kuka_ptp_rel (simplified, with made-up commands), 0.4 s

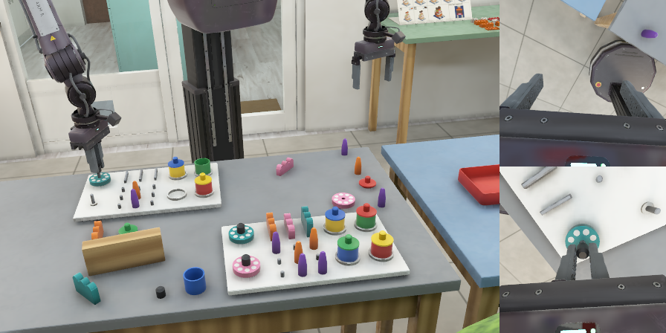R joints 65 116 -122 122 -36 -16 40, 134 -454 68, 0 0 -100, 70 -71 0, 17. L joints -5 104 -22 134 -60 -8 130, 282 349 174, 0 0 -100, 0 -100 0, 110. Torso joints 815. Base. Camera 1392 -647 686, -78 40 -47, 48 87 -5

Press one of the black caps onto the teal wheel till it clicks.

R: PTP_REL {A1 -0.04, A2 -1.04, A3 -0.97, A4 -0.80, A5 1.15, A6 -0.08, A7 0.00}
R: GRIP(0.0)
